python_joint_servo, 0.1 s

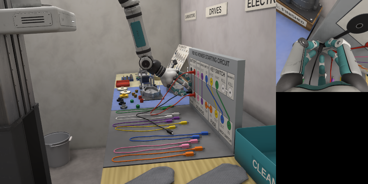R joints -31 79 86 43 -41 96, 682 250 105, 79 -4 -61, -24 -94 -25, 39, tips 0 -27 147, 26 -8 146, 16 21 147, -17 23 147, -26 -8 147. Torso joints 946. Base. Camera 375 -941 416, 5 97 -25, 100 -6 -6
arm.servo_j([-0.548, 1.382, 1.504, 0.744, -0.714, 1.676])
arm.gripper.move(0.039)
arm.move_thumb(0.000, -0.027, 0.147)
arm.move_index(0.026, -0.008, 0.146)
arm.move_middle(0.016, 0.021, 0.147)
arm.move_ring(-0.017, 0.023, 0.147)
arm.move_little(-0.026, -0.008, 0.147)
torso.move(0.946)
base.move(0.000, 0.000, 0.000)

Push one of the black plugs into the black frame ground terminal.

arm.servo_j([-0.573, 1.326, 1.582, 0.783, -0.729, 1.694])
arm.gripper.move(0.038)
arm.move_index(0.038, -0.013, 0.150)
arm.move_middle(0.016, 0.022, 0.147)
arm.move_ring(-0.015, 0.022, 0.147)
arm.move_little(-0.027, -0.008, 0.147)
